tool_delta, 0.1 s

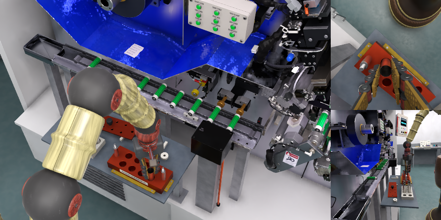R -81 1340 823, 0 100 -1, -97 -1 -26, 25. Base. Camera 1428, -2 78 63, 100 2 0

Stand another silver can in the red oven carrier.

R500500500500500500511 B500500500
